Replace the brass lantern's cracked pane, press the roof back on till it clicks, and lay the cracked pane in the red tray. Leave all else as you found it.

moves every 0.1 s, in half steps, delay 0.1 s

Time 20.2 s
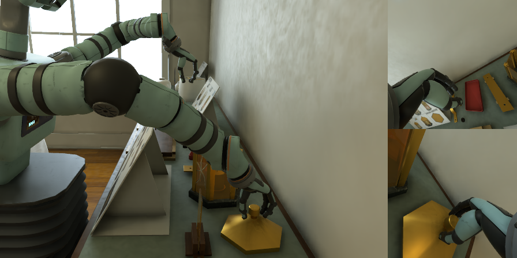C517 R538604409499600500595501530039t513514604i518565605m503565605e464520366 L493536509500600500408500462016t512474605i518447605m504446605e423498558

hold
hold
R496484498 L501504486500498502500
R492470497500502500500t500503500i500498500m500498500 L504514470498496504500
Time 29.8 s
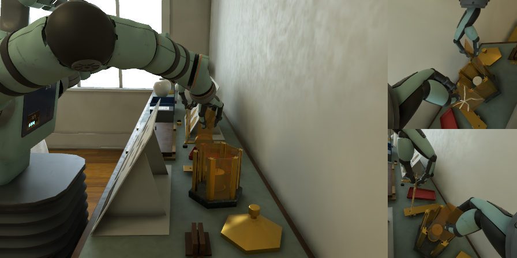C517 R507558445484595527580496560000t512533604i517545605m503547605e457502358 L495552475500600500403500523000t512466604i518454605m503454605e441509549

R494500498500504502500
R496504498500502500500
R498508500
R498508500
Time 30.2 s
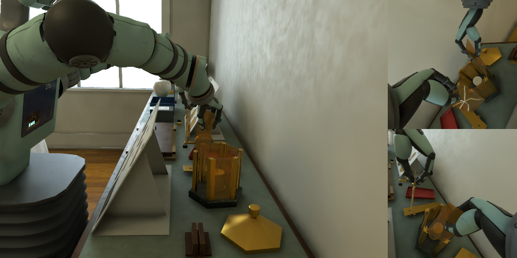C517 R507560445483595528582498557000t512533604i517545605m503546605e456501358 L495552475500600500403500523000t512466604i518454605m503454605e441509549

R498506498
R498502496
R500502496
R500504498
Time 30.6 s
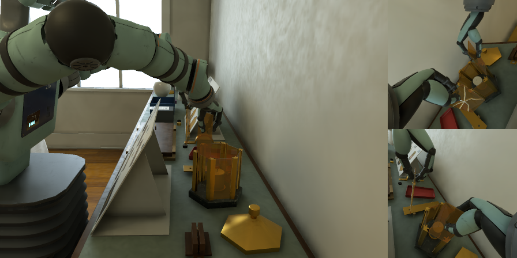C517 R507561444484595528582498557000t512533604i517545605m503546605e456501358 L495552475500600500403500523000t512466604i518454605m503454605e441509549

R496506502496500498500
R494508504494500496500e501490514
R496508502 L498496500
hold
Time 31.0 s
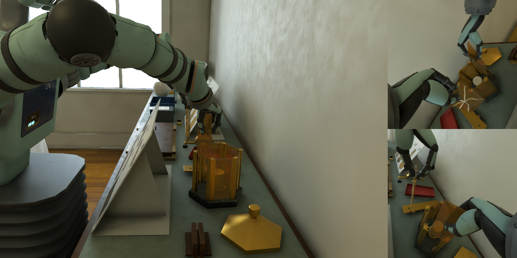C517 R507563445485595526582497557000t513533604i517545605m503546605e457500360 L495552475500600500403500523000t512466604i518454605m503454605e441509549

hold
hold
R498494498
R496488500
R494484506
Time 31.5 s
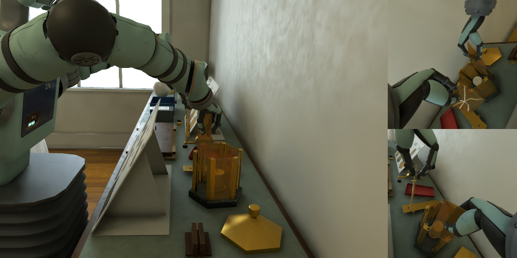C517 R507563445485595526582497557000t513533604i517545605m503546605e457500360 L495552475500600500403500523000t512466604i518454605m503454605e441509549

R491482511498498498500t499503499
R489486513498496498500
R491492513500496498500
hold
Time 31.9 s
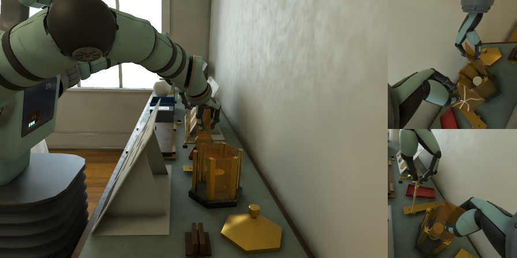C517 R506560447486596525581497558000t512533604i517545605m503546605e456498361 L495551475500600500403500523000t512466604i518454605m503454605e441509549

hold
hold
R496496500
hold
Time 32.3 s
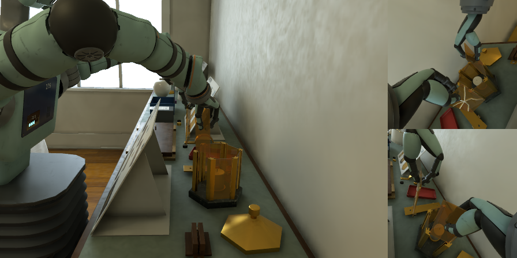C517 R506560448486596525581497559000t512533604i517545605m503546605e456499362 L495552475500600500403500523000t512466604i518454605m503454605e441509549

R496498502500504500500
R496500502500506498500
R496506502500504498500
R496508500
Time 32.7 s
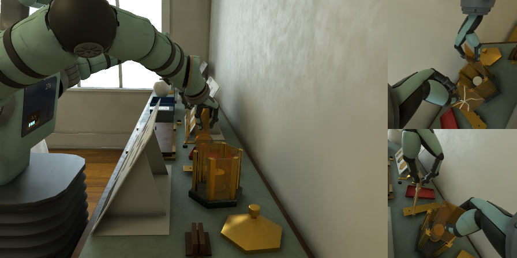C517 R505561448487596525582496556000t512533604i517545605m503546605e456497363 L495552475500600500403500523000t512466604i518454605m503454605e441509549

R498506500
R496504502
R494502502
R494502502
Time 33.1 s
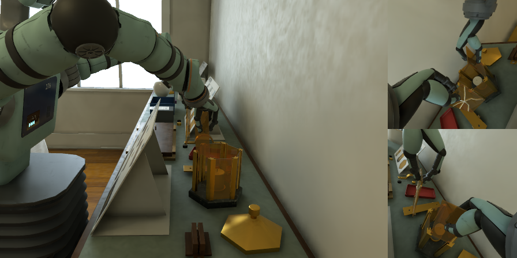C517 R505562449487596525583496556000t512533604i517545605m503546605e456498363 L495552475500600500403500523000t512466604i518454605m503454605e441509549

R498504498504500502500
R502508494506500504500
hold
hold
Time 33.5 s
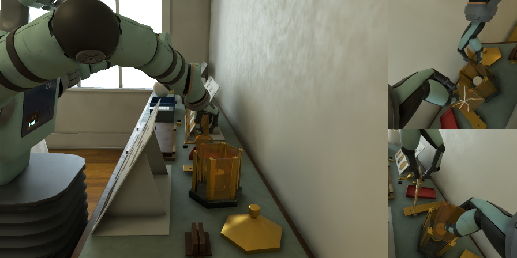C517 R506564448485595528583497556000t512533604i517545605m503546605e457500363 L495552475500600500403500523000t512466604i518454605m503454605e441509549

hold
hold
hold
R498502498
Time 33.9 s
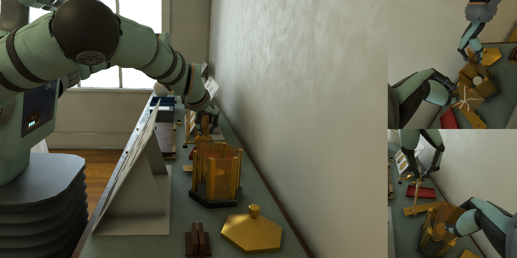C517 R505564448485595528583496556000t512533604i517545605m503546605e457500362 L495552475500600500403500523000t512466604i518454605m503454605e441509549

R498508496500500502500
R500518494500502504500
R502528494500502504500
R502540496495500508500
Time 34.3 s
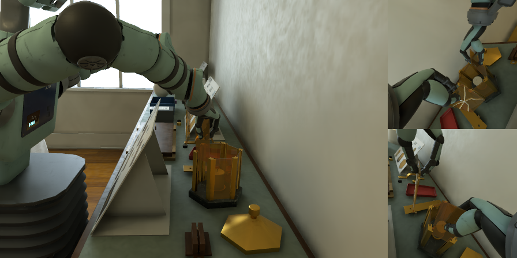C517 R506568448484595528583498555000t512533604i517545605m503546605e458501362 L495552475500600500403500523000t512466604i518454605m503454605e441509549

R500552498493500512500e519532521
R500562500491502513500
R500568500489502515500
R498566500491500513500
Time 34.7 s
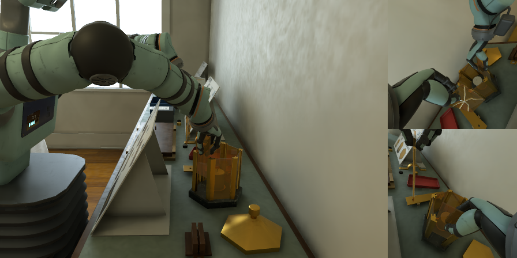C517 R507581447475594522583510555000t511533604i517544605m503547605e461508366 L495552475500600500403500523000t512466604i518454605m503454605e441509549

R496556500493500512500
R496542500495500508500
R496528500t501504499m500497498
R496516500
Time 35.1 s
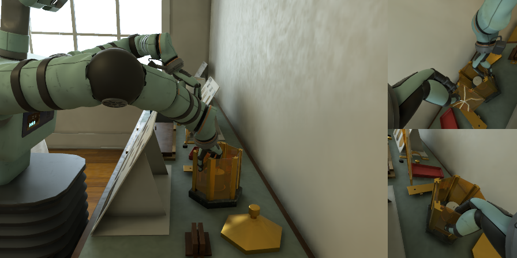C517 R507592447467593518582518554001t511533604i517544605m503547606e464517370 L495552475500600500403500523000t512466604i518454605m503454605e441509549

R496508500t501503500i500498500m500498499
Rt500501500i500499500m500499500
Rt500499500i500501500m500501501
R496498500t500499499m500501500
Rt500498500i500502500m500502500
